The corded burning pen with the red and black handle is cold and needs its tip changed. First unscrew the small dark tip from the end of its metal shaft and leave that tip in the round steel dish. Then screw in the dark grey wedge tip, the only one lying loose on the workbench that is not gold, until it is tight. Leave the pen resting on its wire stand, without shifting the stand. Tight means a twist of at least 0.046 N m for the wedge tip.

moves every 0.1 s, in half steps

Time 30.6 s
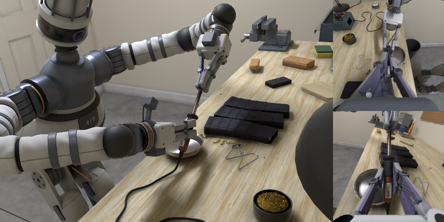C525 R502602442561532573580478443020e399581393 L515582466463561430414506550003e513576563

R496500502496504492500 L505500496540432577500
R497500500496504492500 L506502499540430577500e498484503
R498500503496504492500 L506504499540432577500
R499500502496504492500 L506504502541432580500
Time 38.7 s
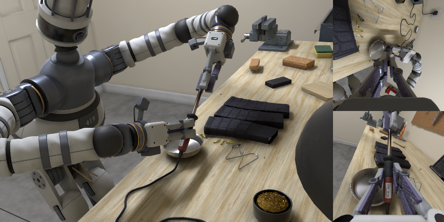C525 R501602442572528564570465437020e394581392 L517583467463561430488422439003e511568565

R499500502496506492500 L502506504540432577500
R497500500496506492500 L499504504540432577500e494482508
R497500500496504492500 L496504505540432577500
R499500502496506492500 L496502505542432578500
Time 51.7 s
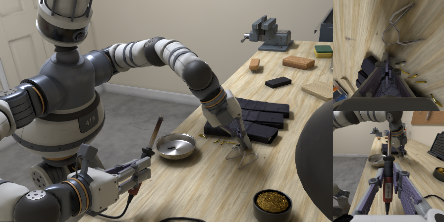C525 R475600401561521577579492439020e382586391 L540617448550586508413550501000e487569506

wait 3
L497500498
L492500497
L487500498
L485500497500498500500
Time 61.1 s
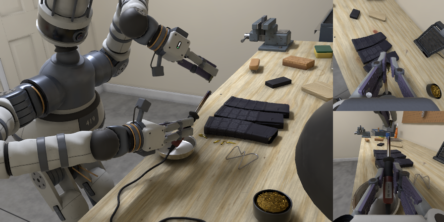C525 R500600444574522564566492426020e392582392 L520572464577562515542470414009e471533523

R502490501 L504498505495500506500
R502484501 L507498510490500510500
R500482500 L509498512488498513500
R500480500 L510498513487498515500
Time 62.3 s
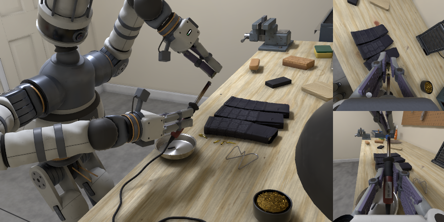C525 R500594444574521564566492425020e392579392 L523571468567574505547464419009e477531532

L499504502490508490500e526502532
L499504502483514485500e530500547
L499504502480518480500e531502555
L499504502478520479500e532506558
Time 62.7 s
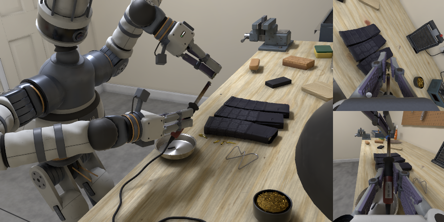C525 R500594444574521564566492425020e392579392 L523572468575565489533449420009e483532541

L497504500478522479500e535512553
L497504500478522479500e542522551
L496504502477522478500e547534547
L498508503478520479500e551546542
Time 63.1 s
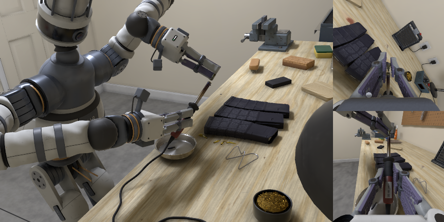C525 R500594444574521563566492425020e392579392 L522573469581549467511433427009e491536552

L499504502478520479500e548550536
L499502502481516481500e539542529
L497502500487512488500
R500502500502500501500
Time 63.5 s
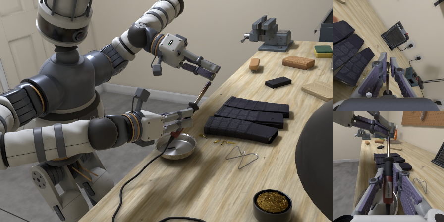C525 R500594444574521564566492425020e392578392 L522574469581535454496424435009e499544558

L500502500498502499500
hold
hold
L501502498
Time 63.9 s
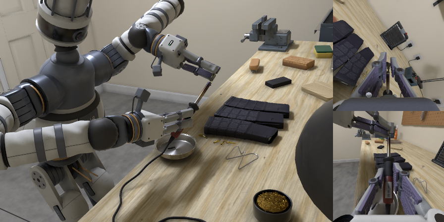C525 R500594444574521564566493425020e392578392 L522574469581534453495424435009e499545559

L501504498
L501506498
hold
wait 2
L498500499
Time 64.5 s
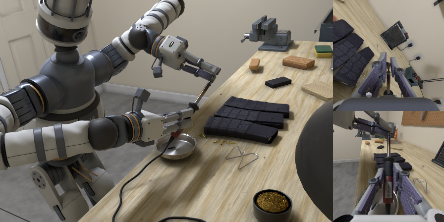C525 R500594444574521564566493425020e392578392 L522575469581535453495424435009e499545558

hold
L498502499
L498502499
L498504496
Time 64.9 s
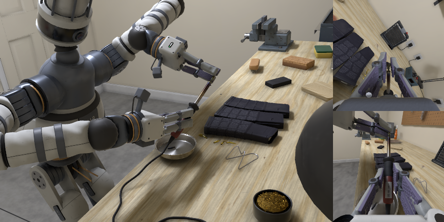C525 R500594444574521564566493425020e392579392 L522575468581535453495424435009e499545558

L496502495
L495504496
L497502498
L498502499
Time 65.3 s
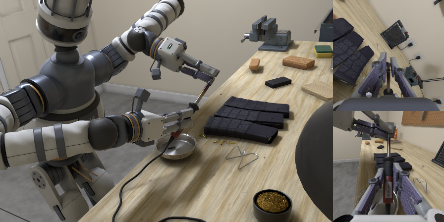C525 R500594444574521564566493425020e392578392 L521576468581535453495424435009e499545557

L498500499500502500500
hold
hold
L500500500500500500510
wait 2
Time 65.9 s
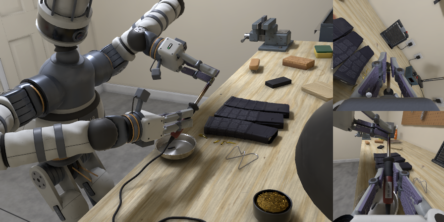C525 R500594444574521564566493425020e392578392 L521576468581534452494424435009e499545557

hold
hold
hold
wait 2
L496496505
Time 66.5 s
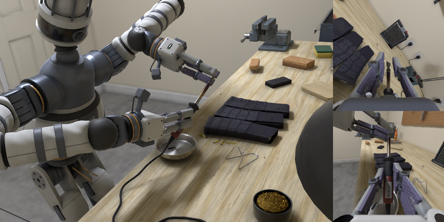C525 R500594444574521564566493425020e392578392 L521576468581535452494424435019e499545557

L493492510498502503500
L491488516492504514500e508510533
L490486517487508528500
L491488516482512541500
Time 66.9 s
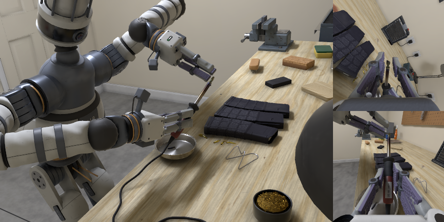C525 R500594444574521564566493425020e392579392 L519573471573542446502420441019e500546563

R500498500500500497500 L492490511478514551500
R501500498496500492500 L494492508477514555500
R500498497495502486500 L497492508478512556500
R498498496493502482500 L497490508483512557500
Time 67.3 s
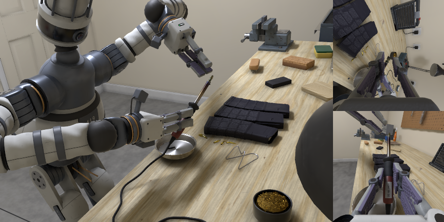C525 R500594443576518562565486425020e391580392 L517571473548557433530418452019e503553575

R498498496493500480500 L497490508487510558500
R500500497492500477500 L498490506489508559500e513532512
R500500497492502477500 L501490506490508560500
R498498496492502477500 L501492506495508561500
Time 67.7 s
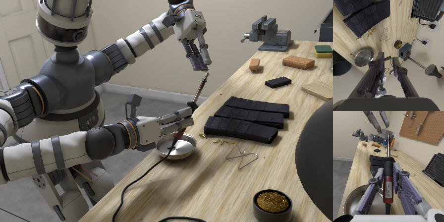C525 R500594443579510561561471426020e389586391 L517569474517566427560434455019e505559578

R498498496492500477500 L499492504498508560500
R499498494491502478500 L500496497502506561500
R498498496493502480500 L505500494506506559500
R498498499495500484500 L504500491508506556500e515514449
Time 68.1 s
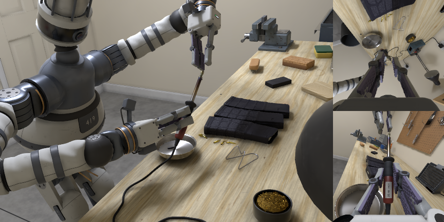C525 R500593442580501560555458428020e388593391 L517568474484568428580466450019e507561573

R498500499497500488500 L503502490509504552500e515514446
L502504491508504540500
R500498500 L502500494505502526500
hold
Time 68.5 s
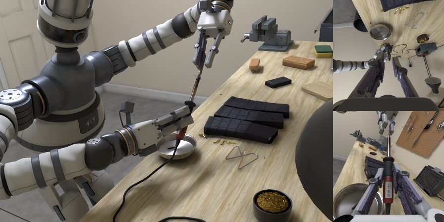C525 R500593442580499560553455428020e388596392 L518568472464564432584491447019e509564564

hold
L498502499500500500500
hold
hold
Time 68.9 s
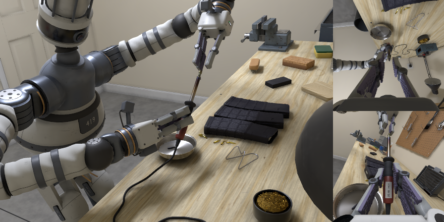C525 R500594442580499560553455428020e388596392 L518569472464564432584491447019e509564563

L498504496
L496510489
L495516484
L493516482
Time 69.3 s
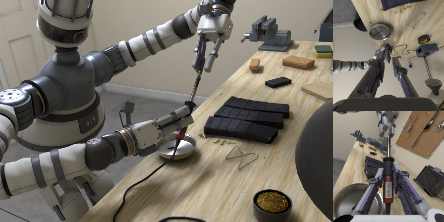C525 R500594442580499560553455428020e388596392 L517570470464564432584491447019e510564562

L492514487
L494510491
hold
L500502497
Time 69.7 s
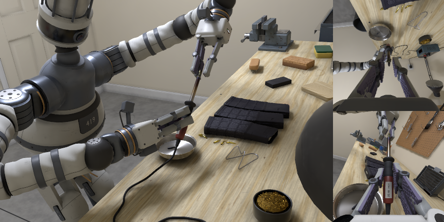C525 R500593442580499560553455428020e388596392 L516573468464564432584491447019e510565562

hold
L500500500
L500500500500500500481
hold
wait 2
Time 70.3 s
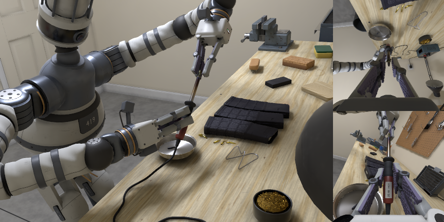C525 R500594442580499560553455428020e388596392 L516573468464564432584491447014e510565562

hold
hold
L500500500498504496500
R500498500502498504500 L503500500484528471500
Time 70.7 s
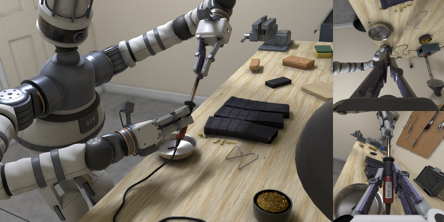C525 R500594442580499560553455428020e388596392 L516573468464564432582488445005e510565562

R501498498504494508500 L504498498470554443500e504516491
R501500498504492508500e509496502 L505498496463568428500
R501500498505494506500 L504498495462570427500
R501502498504494508500 L502500494461570429500
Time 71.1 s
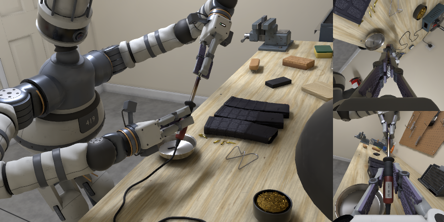C525 R500593442577502564560460430020e389595392 L517572467464564432530439426005e511568559

R501498498504492508500 L501494496460572426500
R500498500504492508500 L500496497462570427500e503514485
R500500500506494509500 L498496496462570427500
R500500500504494508500 L496496495461570429500
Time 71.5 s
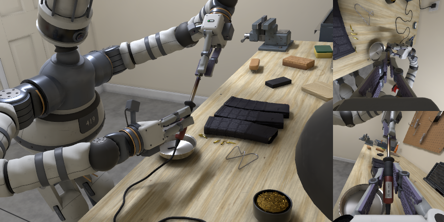C525 R500593441573504569566467432020e391593392 L517572466464565433458424450005e511570556

R501498498504492508500 L495494496460572426500
R503500500504492508500 L495496496462570427500e502512484
R502500501504494508500 L494496498462572427500
R502500501504494508500 L494498498461572429500
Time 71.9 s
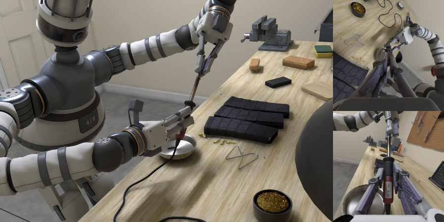C525 R500593441568506573571473435020e393592392 L516570466464565433411455504005e512572554

R502500501504492508500 L494500501459572428500
R503498500504492508500 L494500501461570429500
R503498500504494508500 L494500501460570426500
R500498500504494508500 L493500502462570427500
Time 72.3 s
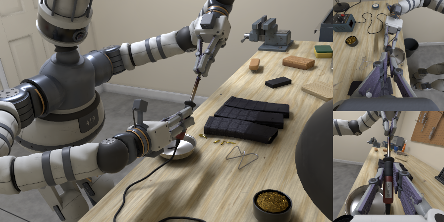C525 R500593441564507577576479439020e396591392 L515570466464565433417512555005e512574553

R500500500504494508500 L493502502462572427500
R502500501504492508500 L495504504462572427500e500500507
R503500500504492508500 L495504504460570426500
R502498501504494508500 L498502503461570429500
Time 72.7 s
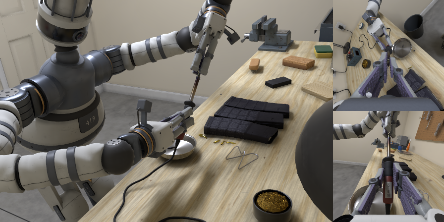C525 R500593441559508580580484443020e399590393 L514571467465565433465557574005e512574554

R502500501504494508500 L499506504462570427500e502504504
R502500501504494508500 L500506503462570427500
R502498501504492508500 L500504503460570426500e501500508
R502498501504494508500 L502504501461570429500
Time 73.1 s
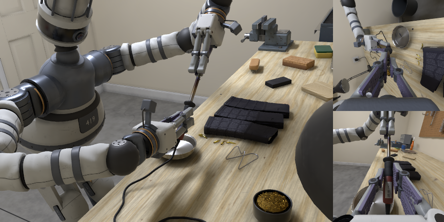C525 R500593441554509584584491447020e402590393 L514572468465565433537576554005e513575556

R502498501504494508500 L502504501465566432500
R502500501504496505500 L502504501478542456500
hold
L498502499498504499500
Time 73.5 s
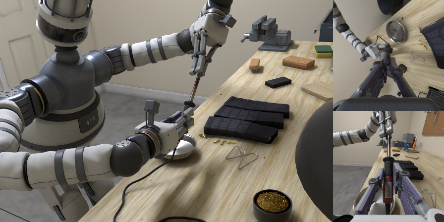C525 R501593441551509586586495449020e404589394 L514572468465565432573564524005e513576556

R502498501 L498500499
hold
L498500499500500500512
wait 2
L498502499
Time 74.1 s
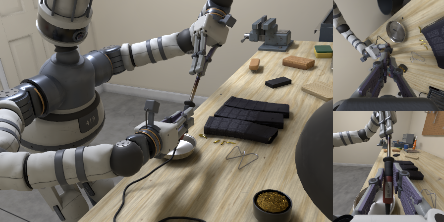C525 R501593441551509586586495449020e404589394 L514572468465565432573564523005e513576556

hold
hold
L500500500504494505500
R498500499498502496500 L498498499517470530500
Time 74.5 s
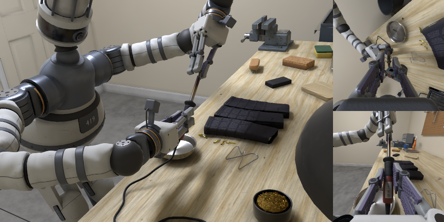C525 R501593441551509585586495449020e404589394 L514573468465565433572565525018e513576556

R498500499498506493500 L498496499532444558500
R497500500496508492500 L498494499538430573500e498486503
R499500502496506492500 L498494499540428574500
R499500502498506493500 L498494496540428574500
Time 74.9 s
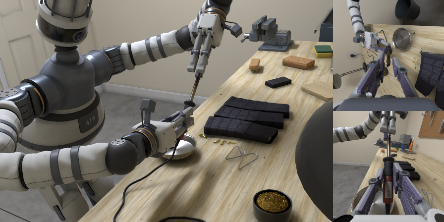C525 R501593441555509583583489445020e401590393 L513572467464565433516575565018e512573556

R500500500498506493500 L501494496540428574500
R497498500496506492500 L502496497539428576500e498488499
R499498502496508492500 L502496497539428576500
R500500500496508492500 L504498495541428575500
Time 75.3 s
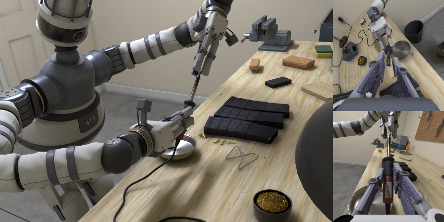C525 R500593441560508580579483442020e398590392 L514571466464565433444542571018e511570557

R498500499496506492500 L505498496541426575500
R498500499496506492500 L505500496541428575500
R499500502498508493500 L507500498540428574500e496490502
R499500502498508493500 L506500499540428574500
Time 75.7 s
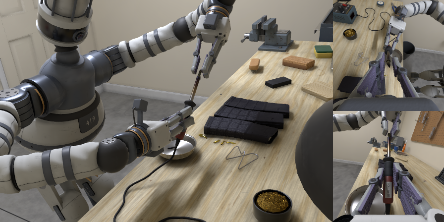C525 R500593441565507576575477438020e396591392 L515570466463565433407482534018e510566557

R499500502496506492500 L506502499540428574500
R499500502496506492500 L504502501540428574500
R500500500496508492500 L506504502540426577500
R498500499498508493500 L505504504540426577500e497488508
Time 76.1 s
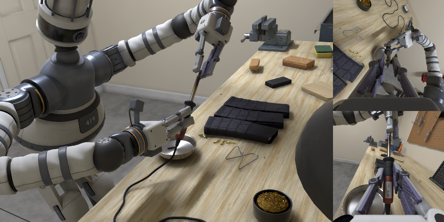C525 R500593441569505572570471435020e393592392 L516571466463564433430433474018e509562559

R497500500498506493500 L503504502540428574500
R499500502496506492500 L502506504540428574500
R499500502496506492500 L502504504541428575500e494488508
R499500502496508492500 L499502504540428574500
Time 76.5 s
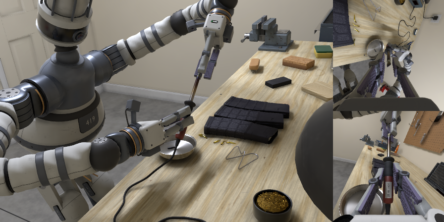C525 R500593442572504569566466433020e391593392 L517572466464564433497427432018e508560561

R500500500498508493500 L498504503540428574500
R499498502498506493500 L498504506541426575500
R499500502496506492500 L498502506540428574500
R499502502496506492500 L496500505539428576500e493486510
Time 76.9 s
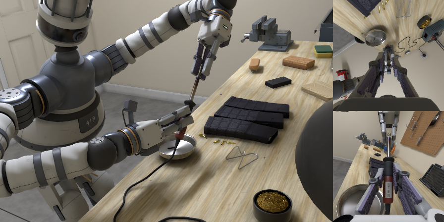C525 R500593442576502565560461430020e389594392 L516573467464565433566466433018e506555563

R500500500496508492500 L495500504540428574500
R500500500496508492500 L495500504540428574500
R498500499496506495500 L493500502538432570482
R499500502498504496500 L496500502524458545500
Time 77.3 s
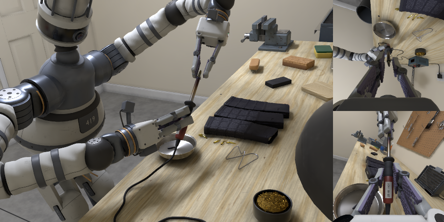C525 R499593442580500561554456429020e388595392 L515573468465565432594525475018e503551564

hold
L500500500502498501500
hold
L500498500500500500500
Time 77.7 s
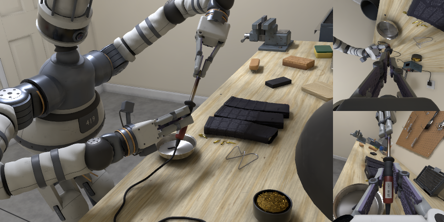C525 R499593442580499560553455428020e388596392 L515573468465565433593533483005e503550564

L500500500496506495500
R500500500502496504500 L503500500483530470500
R500500500502494507500 L504500498468556442500e514524498
R501500498502494507500 L507500498461568429500
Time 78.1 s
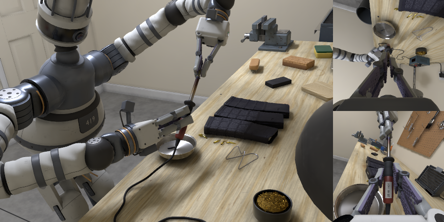C525 R499593442579500562556457429020e388595392 L515573468464565433591509461005e504552564

R501500498504494508500 L505500496460572426500
R501500498504492508500 L504498495460572426500
R501498498504494508500 L504498495459572425500
R501500498504494508500 L504498495459572425500e512522491
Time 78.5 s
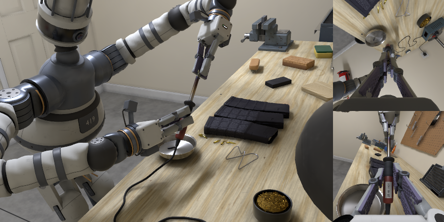C525 R500593442575502566562462431020e390593392 L516573467464564432549451428005e507557563

R501498498504494508500e507502500 L501496496460572426500
R501500498504494508500 L499496494460572426500
R501500498505494506500 L498496496461574424500
R501498498505494506500 L498494496460572426500
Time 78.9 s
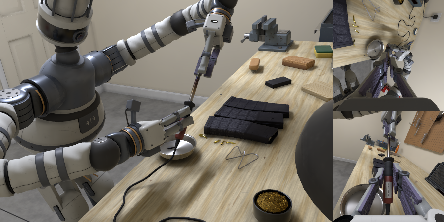C525 R500593441571504570567467434020e392593392 L516572466464564433476424440005e508560560

R501498498504494508500 L497496498460574426500e507518490
R501500498504496508500 L497498498460572426500
R503500500504496508500 L496498499460572426500
R501496498505494506500 L493494500459572425500
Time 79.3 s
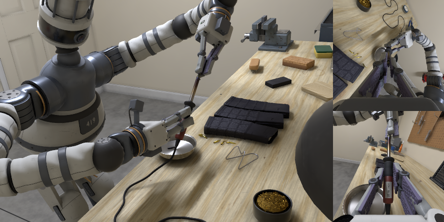C525 R500593441568506573572473436020e394593392 L516571465464565433418444490005e509563558

R501500498506494509500 L494498501459574425500e506518492
R503500500506494509500 L494500501460572426500
R503498500504494508500 L493498502460572426500
R502504501504494508500 L495504504461574424500e506520492
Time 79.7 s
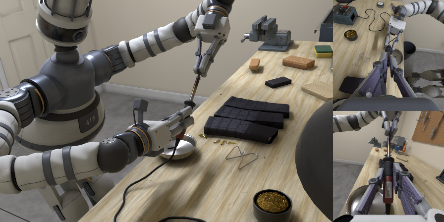C525 R500593441563508578577479440020e397591392 L515571466464565433412500547005e510567558

R500498500502496507500 L495500504460572426500
R500500500504494508500 L495502504460574426500
R502498501504494508500 L496502505460572426500
R502500501504494508500 L498504503460572426500
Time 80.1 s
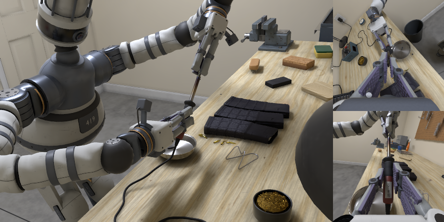C525 R500593441559508580580485442020e399591393 L514571467464565433453549573005e511570557

R501500498502494507500 L498504503459574425500e505522494
R500500500504492505500 L499504504459574425500
R502500501504492508500 L502506504460572426500
R502502501504494508500 L503506502460572426500
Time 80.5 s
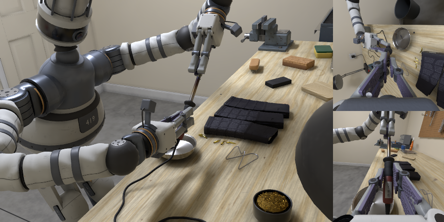C525 R500593441554509584584491447020e402590393 L514572468464565433536576554005e512574556

R502500501502494507500 L502504501462568430500e503516492
R500500500502496504500 L502502501476544455500
L500502500491516481500
hold
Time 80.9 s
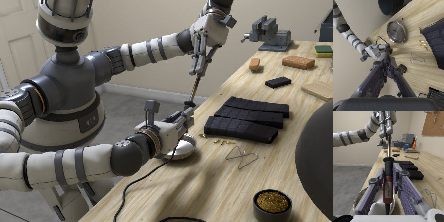C525 R501593441551509585586495449020e404590394 L514572468464565433573564524005e513576556

L500500500500500500500
hold
hold
L498500499500500500512
hold
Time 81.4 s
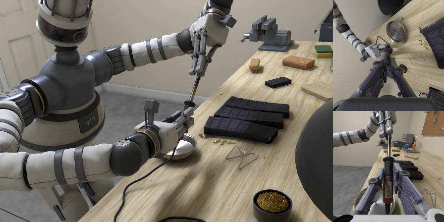C525 R501593441551509585586495449020e404590394 L514572468464565433573564524005e513576556

hold
hold
L500500500
hold
